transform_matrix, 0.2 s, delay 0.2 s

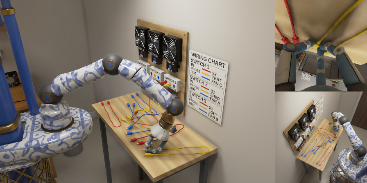R 460 -248 14, -43 12 -89, -20 -98 -4, 10, tips 0 -26 147, 3 2 146, -9 3 149. Base. Camera 179 -1123 771, 23 87 -44, 96 -28 -4
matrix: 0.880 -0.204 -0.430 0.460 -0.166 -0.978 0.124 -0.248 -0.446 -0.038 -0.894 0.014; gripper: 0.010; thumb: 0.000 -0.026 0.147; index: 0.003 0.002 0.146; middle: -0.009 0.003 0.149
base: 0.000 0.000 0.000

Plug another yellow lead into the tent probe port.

matrix: 0.886 -0.135 -0.443 0.460 -0.107 -0.990 0.088 -0.244 -0.451 -0.031 -0.892 0.042; gripper: 0.020; thumb: 0.000 0.000 0.134; index: -0.025 -0.014 0.120; middle: 0.026 -0.015 0.119
